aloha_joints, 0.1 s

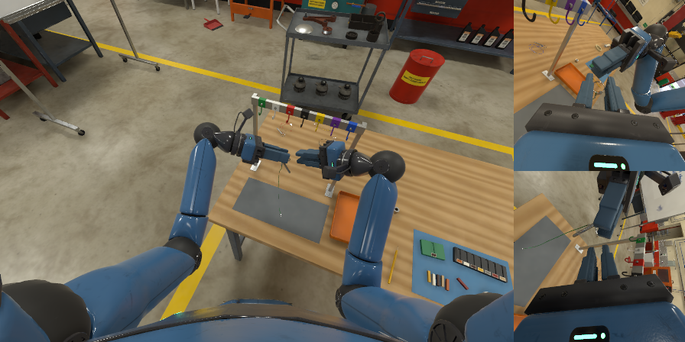R joints 11 7 125 55 -94 61, 523 -120 375, 49 73 -47, 46 24 85, 13. L joints -8 21 97 75 -94 148, 522 -66 381, -8 -96 -26, -87 -6 49, 24. Torso joints 788. Camera 102 2 901, 57 1 -82, 3 -100 0
[-0.145, 0.367, 1.688, 1.307, -1.636, 2.589, 0.25, 0.199, 0.122, 2.190, 0.954, -1.640, 1.073, 0.14, 0.788]

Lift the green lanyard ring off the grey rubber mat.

[-0.145, 0.368, 1.688, 1.307, -1.635, 2.588, 0.21, 0.199, 0.122, 2.190, 0.954, -1.640, 1.073, 0.14, 0.788]
